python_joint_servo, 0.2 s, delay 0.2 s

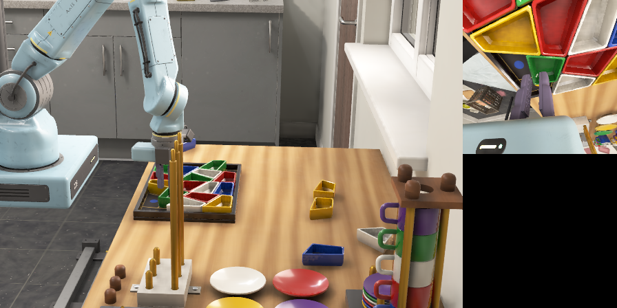R joints 5 34 -20 131 31 23 37, 418 -137 57, 2 0 -100, 99 -16 2, 13. Torso joints 513. Base. Camera 633 -1724 678, -5 94 -33, 100 5 1
arm.servo_j([0.085, 0.588, -0.353, 2.283, 0.534, 0.396, 0.644])
arm.gripper.move(0.013)
torso.move(0.513)
base.move(0.000, 0.000, 0.000)

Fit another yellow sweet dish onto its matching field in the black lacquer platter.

arm.servo_j([0.115, 0.687, -0.279, 1.974, 0.224, 0.596, 0.345])
